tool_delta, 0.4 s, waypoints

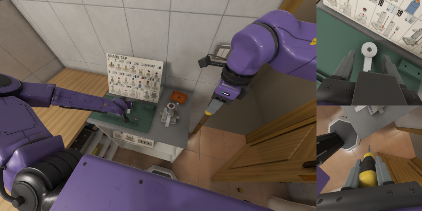R 194 303 215, 0 100 0, 55 0 83, 30. L -210 578 429, -6 75 66, 100 0 9, 62. Base. Head 14 54. Camera 661, 0 81 58, 100 0 0

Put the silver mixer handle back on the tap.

R500500499500500500490 L493500564501500499500 B500500500 E499500
